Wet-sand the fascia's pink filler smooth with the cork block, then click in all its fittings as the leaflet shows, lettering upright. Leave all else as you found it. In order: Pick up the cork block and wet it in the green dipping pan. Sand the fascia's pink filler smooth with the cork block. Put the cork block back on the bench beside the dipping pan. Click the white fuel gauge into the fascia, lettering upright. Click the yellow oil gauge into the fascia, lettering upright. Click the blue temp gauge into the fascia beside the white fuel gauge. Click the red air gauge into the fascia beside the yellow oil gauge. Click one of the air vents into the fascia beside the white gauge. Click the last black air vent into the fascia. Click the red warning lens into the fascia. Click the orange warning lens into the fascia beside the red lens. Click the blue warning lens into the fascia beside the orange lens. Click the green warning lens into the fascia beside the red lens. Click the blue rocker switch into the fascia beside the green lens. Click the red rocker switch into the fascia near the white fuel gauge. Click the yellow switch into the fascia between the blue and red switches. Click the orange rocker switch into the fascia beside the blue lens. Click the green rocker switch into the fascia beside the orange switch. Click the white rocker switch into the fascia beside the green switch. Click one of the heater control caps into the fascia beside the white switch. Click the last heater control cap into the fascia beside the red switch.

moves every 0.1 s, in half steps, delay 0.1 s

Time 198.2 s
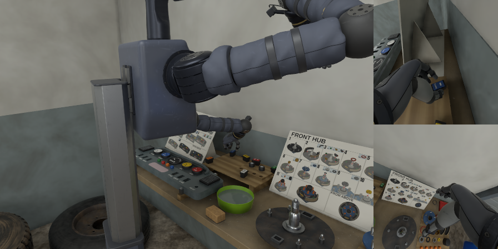C515 R597513465499600500591501541096t515488623i521606624m504606625r487607622l472604602e581493379 L563639608523592533583500445018t515476624i516431625m507456574r490460566l478461559e501576548

L500514500
hold
hold
hold
Lt500496500i500505500
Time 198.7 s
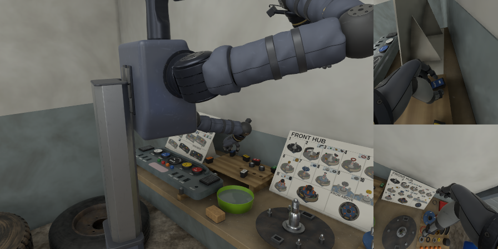C515 R597513465499600500591501541096t515488623i521606624m504606625r487607622l472604602e581493379 L563640608523591533583500445018t515476624i516431625m507456574r490460566l478461559e502576548

hold
Lt500496500i500505500
Lt500497500i500503500
Lt499497500i499501500
Lt500496499i500506498
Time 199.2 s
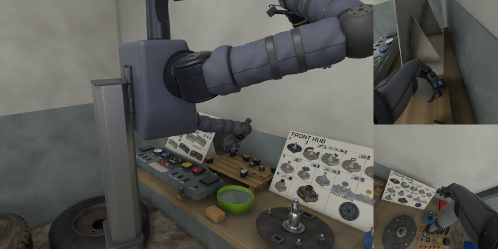C515 R597513465499600500591501541096t515488623i521606624m504606625r487607622l472604602e581493379 L563640608523591533583500445011t515472624i515435626m507456574r490460566l478461559e502576548

Lt501491498i502511497m500500497r500500497l501500498
Lt501487496i502515495
Lm500500497r500500497l501499497
L500500500t501485496i502514496m500500497r500500497
Lm500500497l501500498
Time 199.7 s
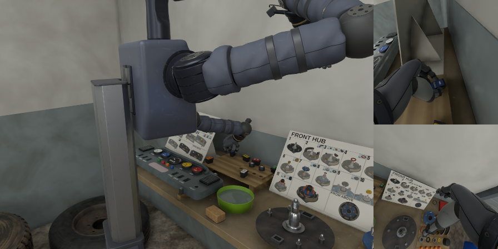C515 R597513465499600500591501541096t515488623i521606624m504606625r487607622l472604602e581493379 L563640609523591533583500445009t515471624i515437625m507456570r490460562l479460556e502576548

Lm500500497r500500497l500500498
Lm500500497l500500498
L500486500t501487496m500500497r500499497l500500498
L500462500
L491444493500508504500t501488497i502513496m500500497r500499498l500499498
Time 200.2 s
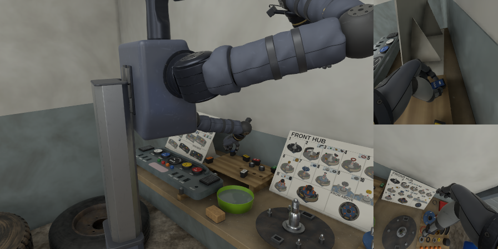C515 R597513465499600500591501541096t515488623i521606624m504606625r487607622l472604602e581493379 L563637608523591533583499444009t515471624i515437625m507456565r490459558l479460553e501576548

L472438478501518510500r500499498
L451452462502534518500m500499498e409532518
L432476450502548524500i502512496r500499499l500499499e383530522
L421496448500558528500r500499499e374520527
L419502463498562528500
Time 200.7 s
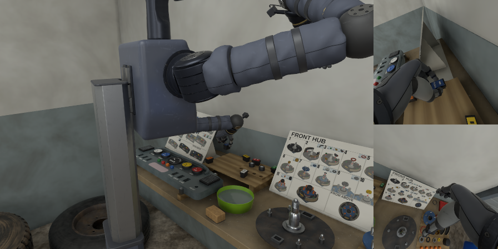C515 R597513465499600500591501541096t515488623i521606624m504606625r487607622l472604602e581493379 L549627598518594528558513419010t515471624i515438625m507455563r490458556l478458551e475583554

L420502479496562528500
L421502489496562526500t502486496i502513496
L423500494496562524500t502485496e382444554
L424500498494564523500
L424500500492564521500
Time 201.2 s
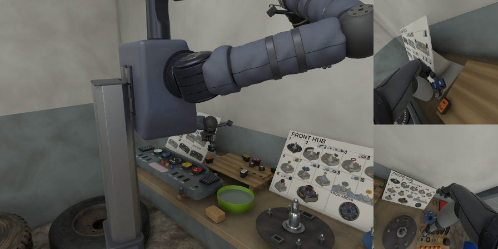C515 R597513465499600500591501541096t515488623i521606624m504606625r487607622l472604602e582493379 L527627595507598517499517402010t516471624i515437625m507455563r490457556l478458551e443572567

L424500502490564519500t501486496
L424498502490564519500
L424498502489562517500e449348558
L426498502487562515500e479332558
L426500502485564513500
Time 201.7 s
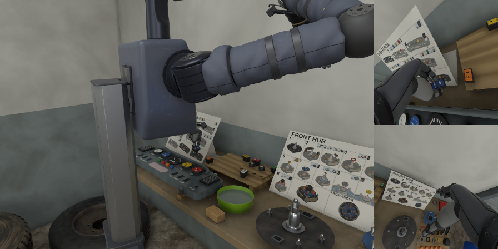C515 R596513465499600500591501541096t515488623i521606624m504606625r487607622l472604602e582493379 L506627595497600507441504419010t515471624i515437625m507455563r490457556l478458551e426535583

L428500502485564511500
L428498502483564509500
L436498501485552509500
L454500502489534507500
L472500502492522503500
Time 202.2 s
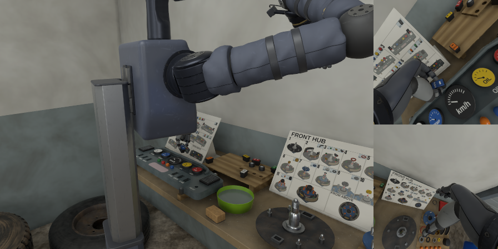C515 R597513465499600500591501541096t515488623i521606624m504606625r487607622l472604602e581493379 L489627595489599497410489458010t515471624i515437625m507455563r490457556l478458551e434506589

L478500502494516502500
L480500502494516502500
L480500502494516502500
L480498502494516502500
L480500502496516502500
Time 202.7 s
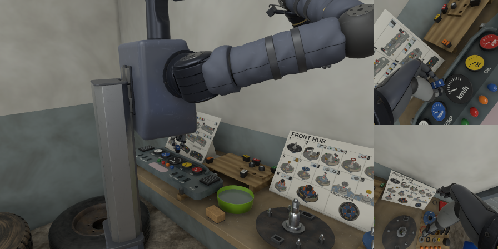C515 R597513465499600500591501541096t515488623i521606624m504606625r487607622l472604602e581493379 L483627596486599494405485474010t515471624i515437625m507455563r490457556l478458551e430505587

L480500502496514502500
L482500500496512500500
L486500499496512500500
L488500499496512500500e477512490
L486500501496512500500e481512492
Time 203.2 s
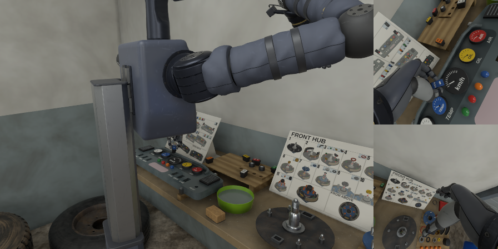C515 R597513465499600500591501541096t515488623i521606624m504606625r487607622l472604602e581493379 L478627596484598492402483486010t515471624i515437625m507455563r490457556l478458551e423508584

L488500501496512500500
L486500499494512502500
L488500499494512501500
L486500501496510500500
L486500501496510500500
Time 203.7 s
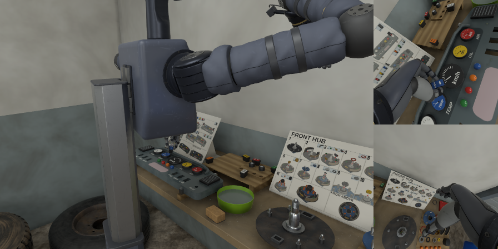C515 R597513465499600499591501541096t515488623i521606624m504606625r487607622l472604602e582493379 L475627596483598490402482498010t515471624i515437625m507455563r490457556l478458551e422509583

L478500500494518501500
L456500500486538501500
L434498502478554502500
L424500502474560500500
L424502502472562498500
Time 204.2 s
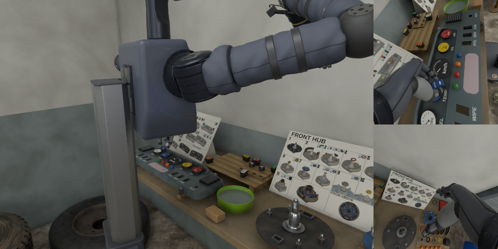C515 R597513465499600500591501541096t515488623i521606624m504606625r487607622l472604602e582493379 L463627596478596484406483531010t515471624i515437625m507455563r490457556l478458551e422511584

L424502502472562498500
L430508502472556498500
L442524499476546498500
L458536500484534499500
L480536500492516501500t501487496i502512496
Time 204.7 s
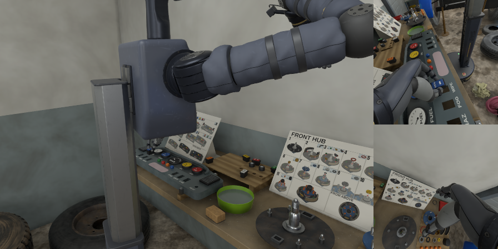C515 R597513465499600500591501541096t515488623i521606624m504606625r487607622l472604602e582493379 L444631596470592475435499576010t515471624i515437625m507455563r490457556l478458551e433524588

L494528499
L498516498
Lt501486496i502514496
hold
L500498500500502500500
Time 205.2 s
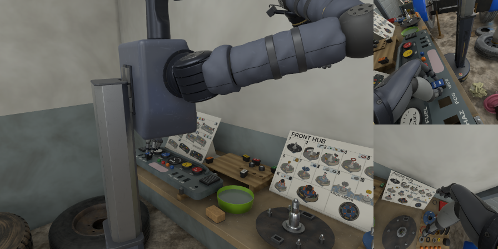C515 R597513465499600500591501541096t515488623i521606624m504606625r487607622l472604602e582493379 L443635596469591474436500577010t515471624i516437625m507455563r490457556l478458551e436528588

hold
hold
L502504498500496500500t501487497i502513496
L503506494t501488497
L503506494502496500500i502512496
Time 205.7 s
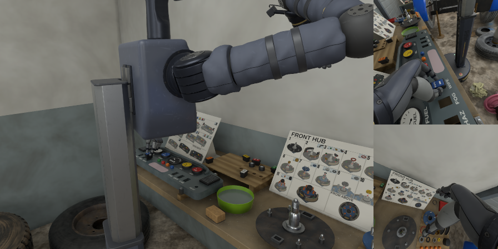C515 R597513465499600499591501541096t515488623i521606624m504606625r487607622l472604602e582493379 L443636596469591474436500577010t515471624i516437625m507455563r490457556l478458551e436528588

L502506498t501489497
L500506500500500500500i501511497
L500508500t501488497
L500514500t501487496i501512496
L500518500
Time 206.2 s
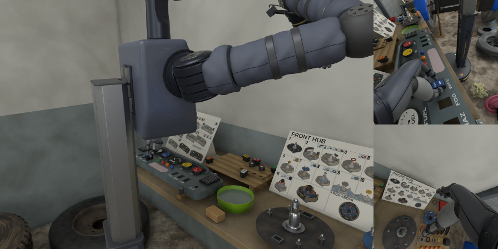C515 R597513465499600500591501541096t515488623i521606624m504606625r487607622l472604602e582493379 L444638595469591474435500576010t515471624i515437625m507455563r490457556l478458551e437530588

L500516500t501489497i502512497
L500512500t501488497
L500506500t501487496i502514496
Li502514496
Lt501490497i502512496
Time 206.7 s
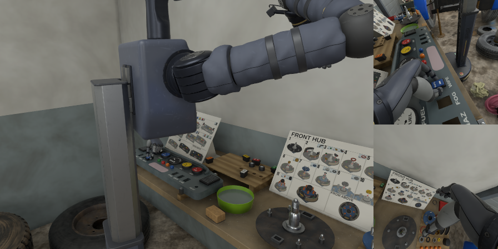C515 R597513465499600500591501541096t515488623i521606624m504606625r487607622l472604602e582493379 L444641595469591474435500576010t516470624i515437626m507455563r490457556l478458551e439533588

Lt501491498i502510497
Lt500493499i501507498
L500500500t500497500i500502500
Lt500500499i499499500
Lt500501499i500498500
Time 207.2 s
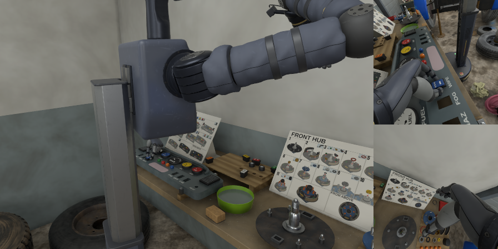C515 R597513465499600500591501541096t515488623i521606624m504606625r487607622l472604602e582493379 L444641595469591474435500576012t516472624i515436626m507455563r490457556l478458551e439533588

Lt500503500i500497500
Lt500504500i500496500
Lt500505501i500494500m500501505r500500503l501502502
Lt500502500m499501506r500501504l501503503
Li500496499m499500506r500502507l500502505
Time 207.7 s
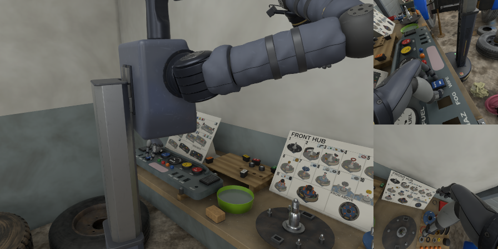C515 R597513465499600500591501541096t515488623i521606624m504606625r487607622l472604602e582493379 L444641595469591474435500576019t515477624i515430626m507456567r490458558l479460553e439533588

Li500499500m499500506r500501504l500501504
L500496500i500501500m500500502r500500504
L500476500m500500502r500500502l501500502
L500458500502500498500m500500502r500500502
L498468498511500487500r500500502l500500502
